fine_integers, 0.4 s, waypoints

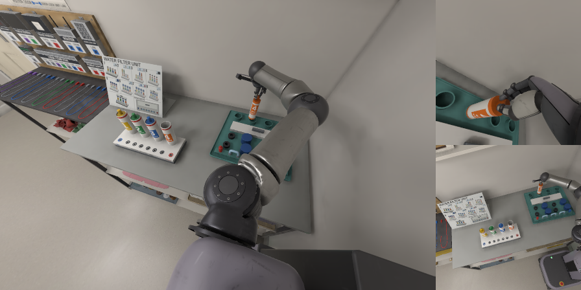R 85 -752 200, 0 0 -100, -35 -94 0, 7, tips 13 28 104, 20 45 105, 5 50 106, -8 35 48. Base. Head -71 54. Camera 72 -73 672, 19 -55 -82, -95 -32 0
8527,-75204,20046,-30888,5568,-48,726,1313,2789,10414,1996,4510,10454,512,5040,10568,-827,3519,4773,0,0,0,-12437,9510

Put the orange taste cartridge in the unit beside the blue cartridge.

15069,-69779,23831,-31354,1853,-93,0,1315,3801,10110,1942,4257,10381,505,4328,10257,-824,3522,4760,-1,0,0,-12407,9506
